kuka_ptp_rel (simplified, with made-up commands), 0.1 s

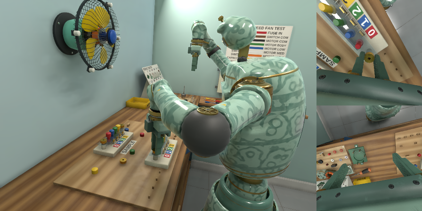R joints 148 60 -86 125 -101 141 -161, 333 -250 322, 0 0 -100, 0 100 0, 110. L joints 97 70 -84 134 123 -111 139, 397 280 72, 1 0 -100, -63 78 0, 23. Torso joints 212. Base. Camera 250 873 426, 23 -93 -30, -96 -26 6

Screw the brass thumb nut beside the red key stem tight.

L: PTP_REL {A1 -1.26, A2 -0.11, A3 1.40, A4 -0.11, A5 0.32, A6 -0.74, A7 -11.59}
L: GRIP(0.4)
